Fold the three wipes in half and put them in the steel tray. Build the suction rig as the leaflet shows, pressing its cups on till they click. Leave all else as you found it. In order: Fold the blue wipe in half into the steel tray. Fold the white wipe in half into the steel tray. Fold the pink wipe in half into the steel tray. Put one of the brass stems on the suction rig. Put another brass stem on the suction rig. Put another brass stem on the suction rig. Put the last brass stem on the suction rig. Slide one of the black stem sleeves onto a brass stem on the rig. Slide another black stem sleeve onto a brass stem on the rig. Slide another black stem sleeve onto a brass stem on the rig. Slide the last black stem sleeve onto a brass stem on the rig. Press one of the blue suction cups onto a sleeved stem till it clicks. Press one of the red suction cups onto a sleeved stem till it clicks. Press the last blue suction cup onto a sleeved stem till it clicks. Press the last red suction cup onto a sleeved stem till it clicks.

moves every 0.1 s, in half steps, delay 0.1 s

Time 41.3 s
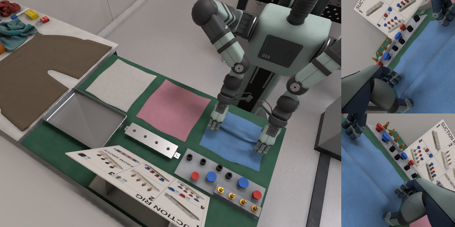C558 R547691357500600500450500413046t512510605i518569605m503568605r490569602e528601421 L589691335500600500550500587046t513490604i518431605m503431605r489431602e635584374

R502510501 L502510501
R503508499 L502510501
R502506501 L502506501
R502506501 L502504501
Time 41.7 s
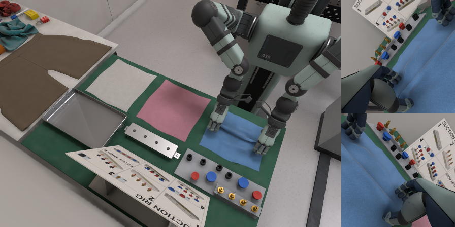C558 R547693357500600500450500413046t512510605i518569605m503568605r490569602e528602420 L589694335500600500550500587046t513490604i518431605m503431605r489431602e634585373

R503504502 L502504501
R502502501 L502504501
R501502503
R502504501 L501502503
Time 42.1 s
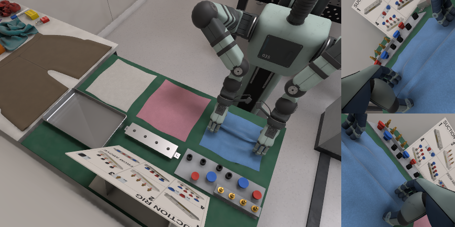C558 R547694357500600500450500413046t512510605i518569605m503568605r490569602e528603419 L589695335500600499550500587046t513490604i518431605m503431605r489431602e633586373

R502504501 L501504503
R502504501 L502504501
L502504501
R501504503 L502504501
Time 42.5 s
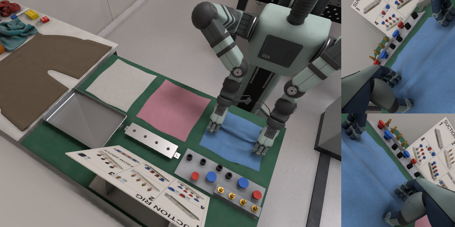C558 R547695357500600500450500413046t512510605i518569605m503568605r490569602e528603419 L589695335500600500550500587046t513490604i518431605m503431605r489431602e633587372

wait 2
R502504501i499500500
Rt500503500i500497500m500497501r500497500 Lt500496500i500503500m500503500r500503500
Rt500507500i500493500m500494501r500493500 Lt500493500i500507500m500507500r500507500
Rt500510500i500490500m500491500r500490500 L502504501t500489500i500510500m500510500r500510500
